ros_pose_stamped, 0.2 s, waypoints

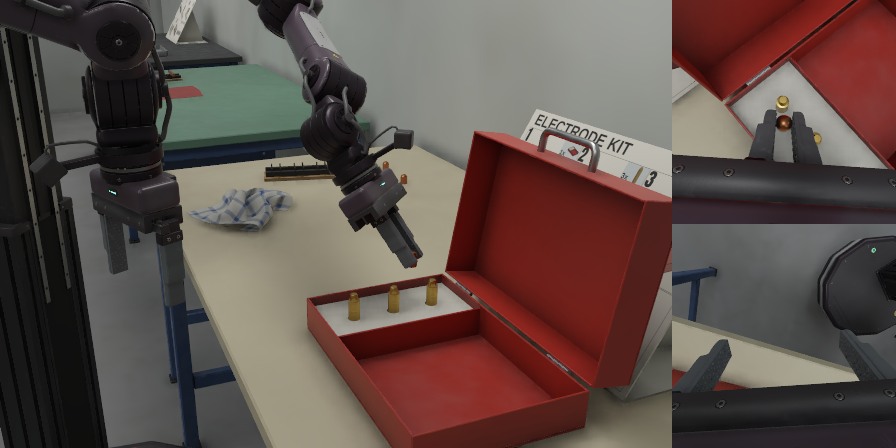R 336 -337 992, 0 0 -100, -87 50 0, 110. L 590 -53 927, 58 -8 -81, -15 -99 -1, 15. Base. Camera 747 -990 1333, -26 90 -35, 96 27 -1
right_pose: {position: {x: 0.3359, y: -0.3372, z: 0.9921}, orientation: {x: -0.502, y: 0.865, z: 0.001, w: 0.001}}
right_gripper: {position: 0.1100}
left_pose: {position: {x: 0.5895, y: -0.0535, z: 0.9268}, orientation: {x: 0.949, y: -0.073, z: 0.308, w: 0.021}}
left_gripper: {position: 0.0151}
base: {forward: 0.0000, left: 0.0000, turn_left: 0.000}

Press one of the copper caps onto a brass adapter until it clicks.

right_pose: {position: {x: 0.3357, y: -0.3369, z: 0.9923}, orientation: {x: -0.502, y: 0.865, z: 0.000, w: 0.001}}
left_pose: {position: {x: 0.5897, y: -0.0524, z: 0.9269}, orientation: {x: 0.949, y: -0.073, z: 0.308, w: 0.021}}
left_gripper: {position: 0.0000}
base: {forward: 0.0001, left: 0.0000, turn_left: 0.000}
